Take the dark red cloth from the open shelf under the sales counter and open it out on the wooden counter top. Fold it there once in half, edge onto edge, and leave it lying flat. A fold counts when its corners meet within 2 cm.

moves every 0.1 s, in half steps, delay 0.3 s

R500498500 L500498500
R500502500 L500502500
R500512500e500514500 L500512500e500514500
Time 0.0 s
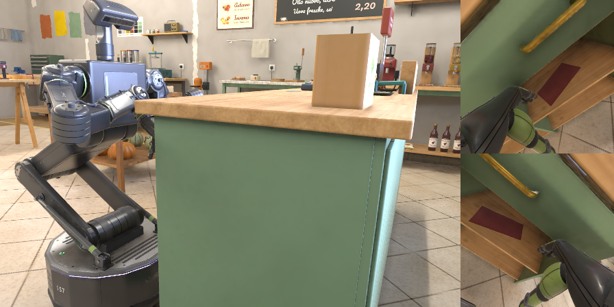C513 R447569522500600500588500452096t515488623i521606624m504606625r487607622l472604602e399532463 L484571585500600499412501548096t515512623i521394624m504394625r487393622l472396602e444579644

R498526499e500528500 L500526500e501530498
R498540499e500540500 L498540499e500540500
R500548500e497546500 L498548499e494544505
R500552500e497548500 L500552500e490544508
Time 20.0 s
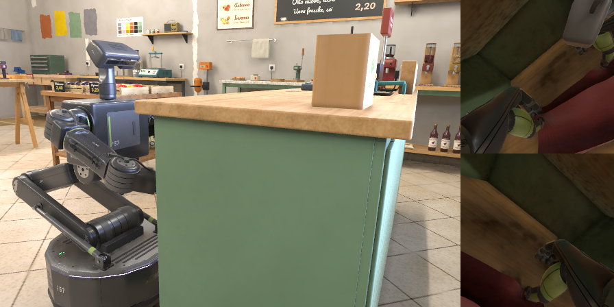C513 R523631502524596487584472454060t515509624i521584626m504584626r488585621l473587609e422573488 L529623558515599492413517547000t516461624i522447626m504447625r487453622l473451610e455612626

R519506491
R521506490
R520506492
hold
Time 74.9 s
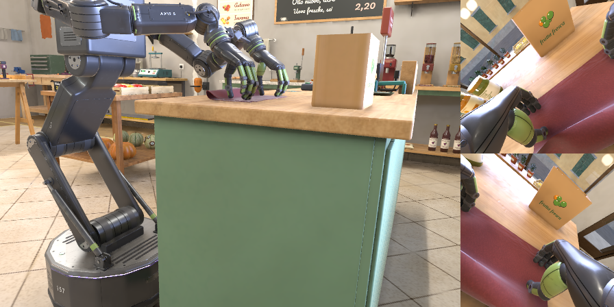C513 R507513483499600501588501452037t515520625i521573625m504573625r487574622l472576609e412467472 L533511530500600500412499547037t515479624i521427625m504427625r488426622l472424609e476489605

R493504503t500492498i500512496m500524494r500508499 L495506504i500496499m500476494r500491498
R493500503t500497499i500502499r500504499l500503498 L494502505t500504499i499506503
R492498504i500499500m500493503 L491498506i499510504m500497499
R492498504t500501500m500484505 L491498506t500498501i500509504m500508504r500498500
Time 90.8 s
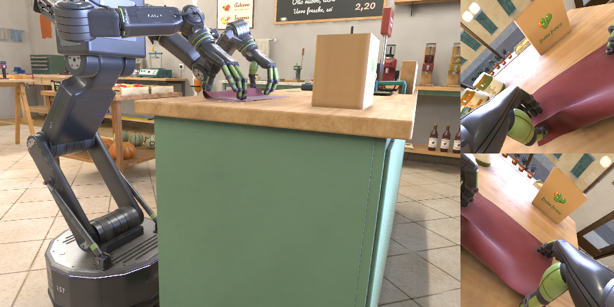C513 R497514488500600500588500452096t515489623i521605624m504605625r487606621l472602603e405470468 L527510535501600500412501548023t515477625i521439626m504438626r488438621l472437609e474494610

Rm499499501 L494498505t500493499i500507499m500506499r500505500l500505500
L492498504t500493499i500507498m500506499r500505500l500505500
L493498503t500494500m500506500r500505500l500505500
L493498503t500495500i500503499r500505500l500505500
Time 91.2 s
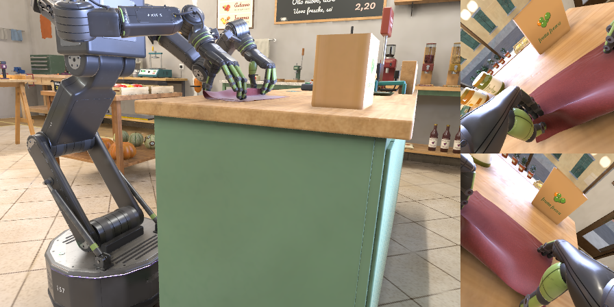C513 R497513488500600500588500452096t515489623i521605624m504605626r487606621l472602603e405470468 L526510536500600500412500548010t515470625i521445626m504444626r488443621l472442609e474494611

Rm500499500 L495500504t500494499m500504499r500505500
L496500502t501493498i500502499m500503498
Lt501488496i499506498m500505497
L497498500t502483494i499509497m500506497
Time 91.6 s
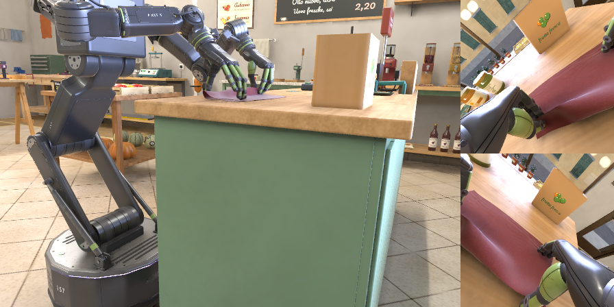C513 R497513488500600500588500452096t515489623i521605624m504605626r487606621l472602603e405470468 L525510536500600500412500548001t515466625i521450625m504450627r488449622l472449609e473495611

Lt502482494
hold
hold
hold
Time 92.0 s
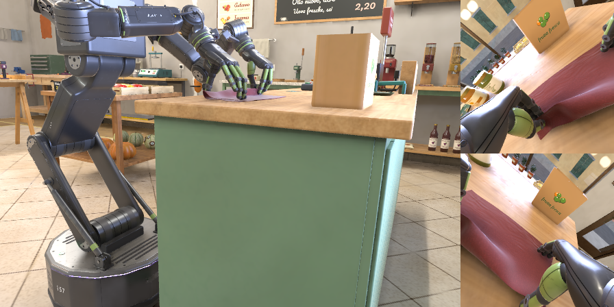C513 R497513488500600500588500452096t515489623i521605624m504605625r487606621l472602603e405470468 L525510537500600500412500548000t515464625i521449626m504451626r488453622l472451609e473495612

Rm499499500 Li499509496
L497498500
hold
hold
hold
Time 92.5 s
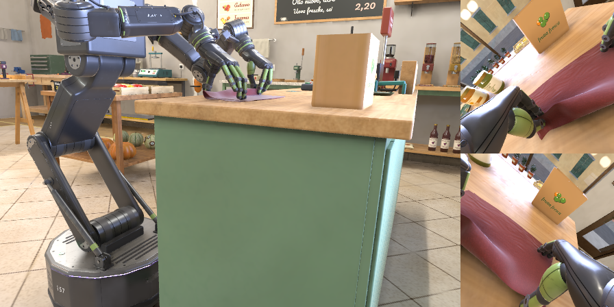C513 R497514488500600500588500452096t515489623i521605624m504605625r487606621l472602603e405470468 L524510537500600500412500548000t516464625i521449626m503451626r488453622l472451609e473495612

hold
Rm500499501
hold
hold
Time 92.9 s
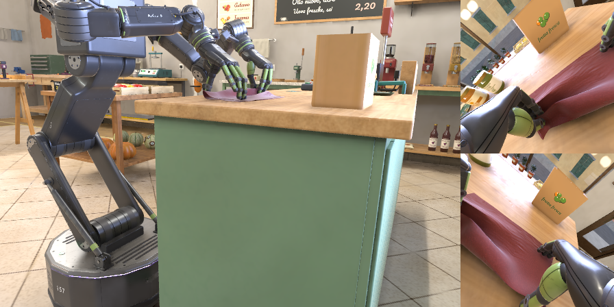C513 R497514488500600500588500452096t515489623i521605624m504606625r487606621l472602603e405470468 L524510537500600500412500548000t516463625i521448626m503452626r488453622l472451609e473495612

hold
L496486502
L493474503
L492468504
L489472505
L488474506
L488478506e507492505
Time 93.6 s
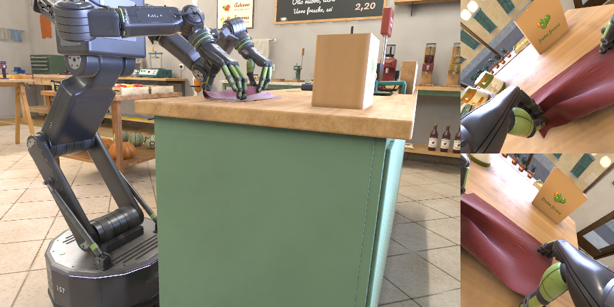C513 R497514488500600500588500452096t515489623i521605624m504605625r487606621l472602603e405470468 L524508537500600500412500548000t516463625i521448626m503452626r488453622l472451609e474494611

L492486504
hold
hold
hold
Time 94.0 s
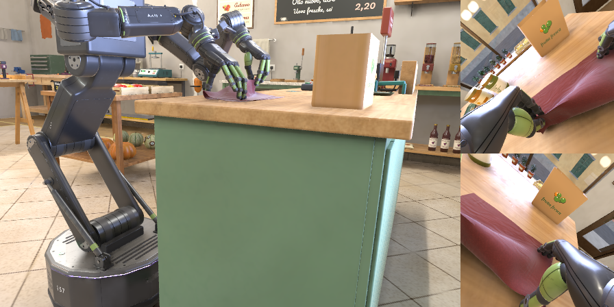C513 R497514488500600500588500452096t515489623i521605624m504606625r487606621l472602603e405470468 L522502538500600500412500548000t516462625i521448626m503452626r488453622l472451609e475493612

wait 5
L486496502
L474496506
L468500507
Rm499499501 L469506505
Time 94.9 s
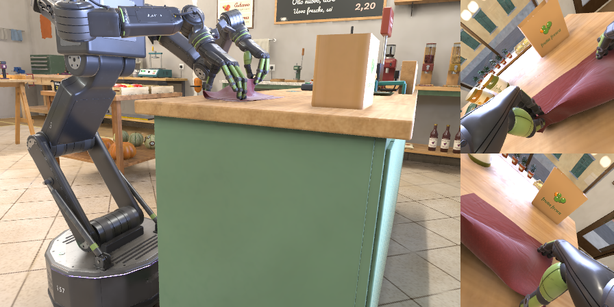C513 R497514488500600500588500452096t515489623i521605624m504605625r487606621l472602603e405470468 L521502538500600500412500548000t516462625i521448626m503452626r488453622l472451609e475493612

L472510505
L475512504
L483508503
hold
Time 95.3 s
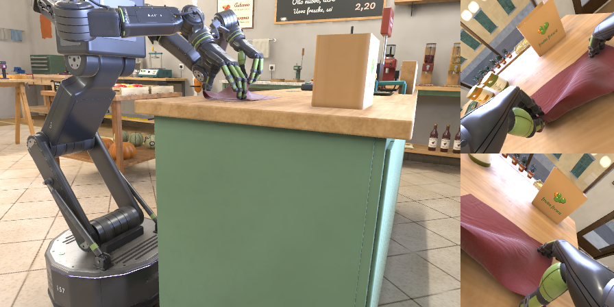C513 R497514488500600500588500452096t515489623i521605624m504606625r487606621l472602603e405470468 L516503539500600500412500548000t516462625i521448626m503452626r488453622l472451609e473495613

R497506500
hold
hold
hold
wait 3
